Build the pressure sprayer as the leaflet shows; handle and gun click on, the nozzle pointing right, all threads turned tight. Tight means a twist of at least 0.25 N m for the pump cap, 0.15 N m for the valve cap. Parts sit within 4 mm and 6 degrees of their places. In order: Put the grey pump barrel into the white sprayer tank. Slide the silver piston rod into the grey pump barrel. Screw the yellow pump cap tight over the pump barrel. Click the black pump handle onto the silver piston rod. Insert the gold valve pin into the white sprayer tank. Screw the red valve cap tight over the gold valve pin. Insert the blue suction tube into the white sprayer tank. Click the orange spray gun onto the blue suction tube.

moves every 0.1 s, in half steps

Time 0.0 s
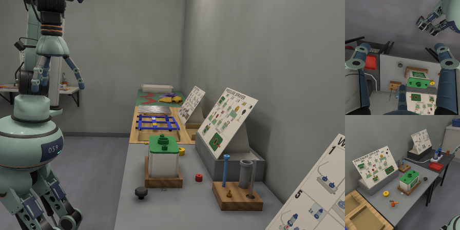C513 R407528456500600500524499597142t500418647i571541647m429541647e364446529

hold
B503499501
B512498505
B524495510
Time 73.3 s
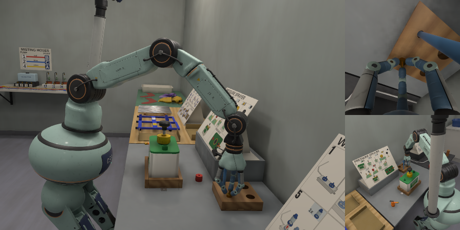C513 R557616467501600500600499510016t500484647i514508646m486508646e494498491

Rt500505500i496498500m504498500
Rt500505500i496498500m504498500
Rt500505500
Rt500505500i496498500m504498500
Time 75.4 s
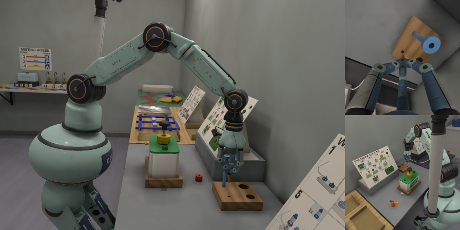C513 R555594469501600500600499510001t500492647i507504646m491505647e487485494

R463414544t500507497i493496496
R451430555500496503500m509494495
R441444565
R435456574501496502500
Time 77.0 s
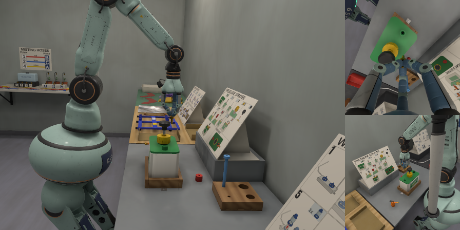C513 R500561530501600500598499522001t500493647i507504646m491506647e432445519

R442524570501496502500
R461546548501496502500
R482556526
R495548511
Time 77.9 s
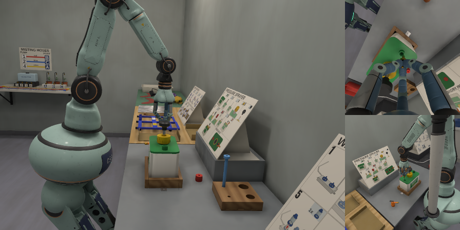C513 R491574541500600500597500524001t500493647i507504646m491506647e437446521

hold
hold
hold
R498504501498500501500
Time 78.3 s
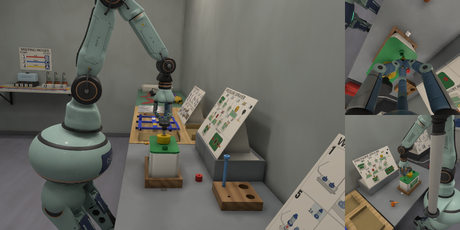C513 R491574541500600500597500524001t500493647i507504646m491505647e437446521

R497508500494500502500
R499514498492500503500
R498518501492500503500
R498520501
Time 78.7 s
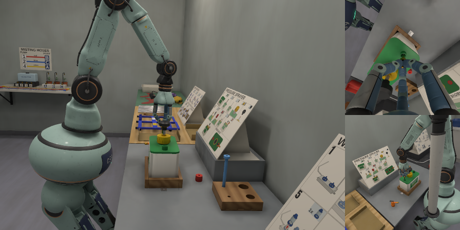C513 R491577541498600495597503524001t500493647i507504646m491505647e440447523

R500522500498500501500
R499522498
R500522500
R500522500
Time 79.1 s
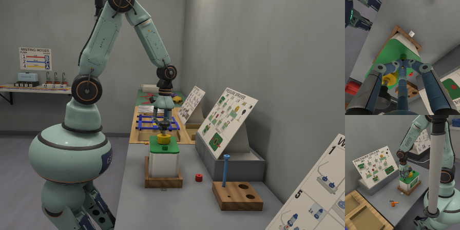C513 R491582541497600495597504524001t500493647i507504646m491505647e444449525

R500518500
R500510500
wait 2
Rt499503498i497499498m505497497
Rt500499500i499500500m501500500
Rt500498500i502501500m498501500
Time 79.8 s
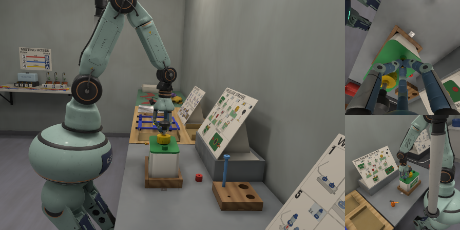C513 R491584541497600495597504524003t500492647i508505646m491506647e447449525

Rt500496500i504502500m496502500
Rt500490500i509505500m492504500
Rm492504499
Ri505503501m496502500
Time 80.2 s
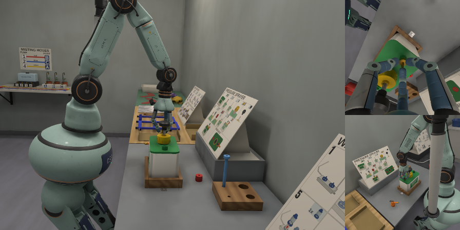C513 R491584541497600495597504524020t500482647i515509646m484510646e447449525

Rt500498500
Rm501499500
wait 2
R500492500t500490500i509505500m491505500
R500478500
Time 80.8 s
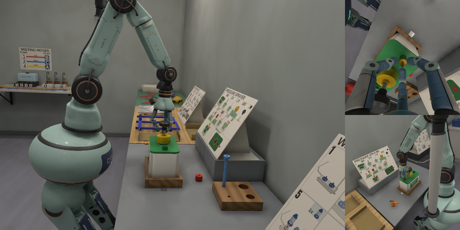C513 R491582541497600495597504524029t500477647i519511647m481511647e446449525

R502458499
R504440495
R521428485
R542426472502498499500
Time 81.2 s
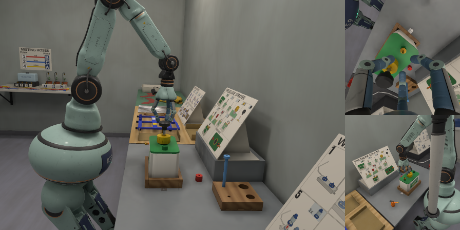C513 R494569539498600495597503525041t500471647i525514647m475514647e437446522

R564448458
R578474448502498499500
R586498442503496500500
R588508441502496499500
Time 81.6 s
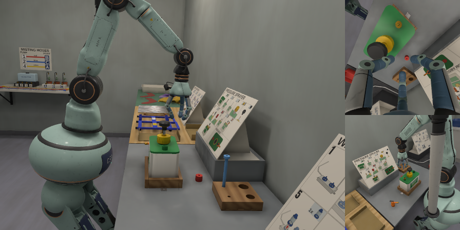C513 R511564528498600498596502527041t500471647i525514647m475514647e442447520

R588516441500496497500
R585526443502498496500
R577544449502498496500
R567564456
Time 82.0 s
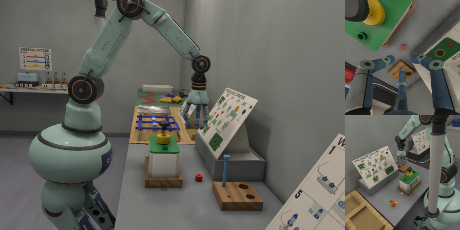C513 R528571516499600500596501529041t500471647i525514647m475514647e458454517

R551582468500498497500
R535598480
R519604491
R506606498
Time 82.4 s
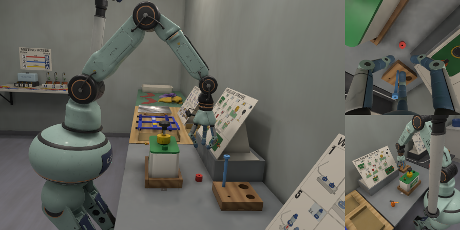C513 R535592512500600500596500529041t500471647i525514647m475514647e473465515

R498608501
R498604501
R500590503
R500572503
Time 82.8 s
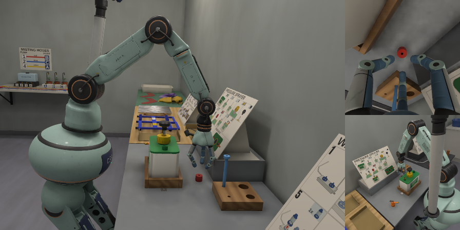C513 R535613512500600500596500529041t500471647i525514647m475514647e485477515

R500548500
R500528500
R500512500
hold
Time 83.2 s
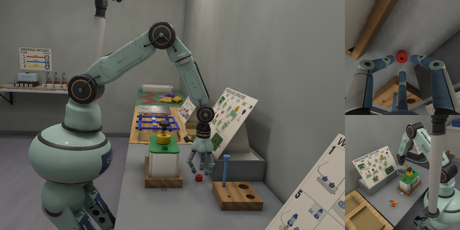C513 R535618512500600500596500529041t500471647i525514647m475514647e488481514

hold
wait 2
R497508502
R492516503
R492528503501500502500
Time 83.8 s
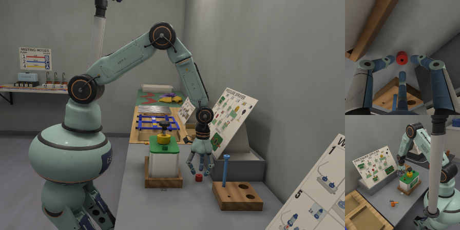C513 R534620513501600500596499529041t500471647i525514647m475514647e489482515

R495538504
R498534501
R500522500
R500510500
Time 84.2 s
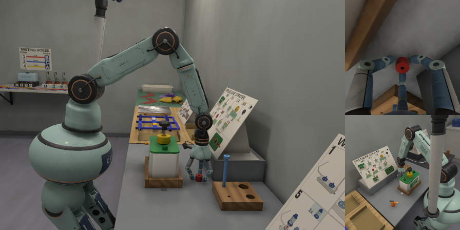C513 R533626513500600501596500529041t500471647i525514647m475514647e492487514

hold
hold
Rt500506500i495497500m505497500
hold
Rt500506500i495497500
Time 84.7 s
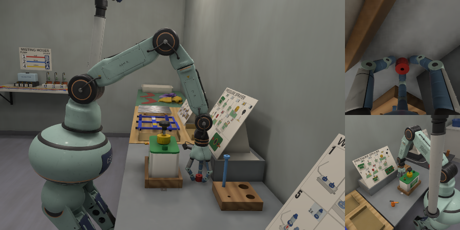C513 R533627513500600501596500529034t500476647i522513647m478513647e492487514

Rt500506500i495497500m505497500
Rt500506500i495497500m505497500
Rt500506500i495497500
Rt500505497i494496497m506497497
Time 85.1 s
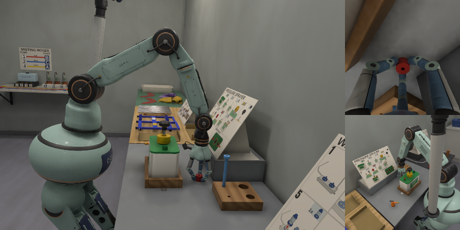C513 R533627513500600501596500529026t500480648i518511648m481511648e492487514

Rt500513493i484491491m516491491
Rt500520488i475485483m525486484
Rt500522488i473484482m526485483
hold
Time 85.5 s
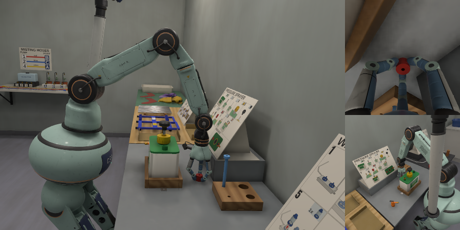C513 R533627513500600501596500529023t500482646i517510646m482510646e492487514

Rt500520489i475484483
Rm526485483
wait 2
R500490500
R500478500
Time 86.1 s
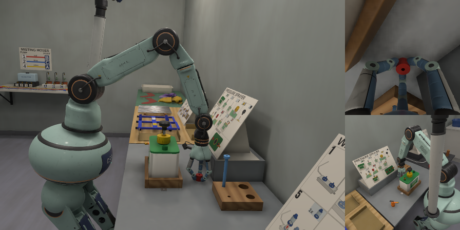C513 R534626513500600501596500529023t500482646i517510646m482510646e492487514

R500458500
R499438498
R499416498
R497404500
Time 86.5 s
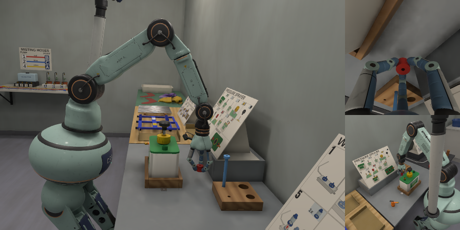C513 R533613513500600501596500529023t500482646i517510646m482510646e485477515

R500394500
R500394500
R498394501
R495396504498498501500
